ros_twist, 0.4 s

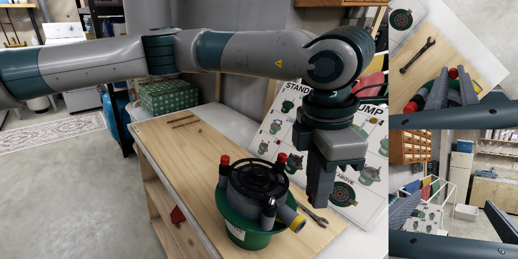R 520 -382 536, 98 19 -7, 19 -98 -3, 128. L 639 -175 180, 15 -10 -98, -59 -81 0, 18. Base. Camera 298 -293 491, 44 74 -50, 86 -52 -1

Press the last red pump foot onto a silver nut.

right_twist: {linear: {x: 0.000, y: 0.000, z: 0.000}, angular: {x: 0.00, y: 0.00, z: 0.00}}
right_gripper: {position: 0.128}
left_twist: {linear: {x: -0.151, y: 0.042, z: 0.119}, angular: {x: 0.00, y: 0.00, z: -0.09}}
left_gripper: {position: 0.000}
cmd_vel: {linear: {x: 0.000, y: 0.000}, angular: {z: 0.000}}
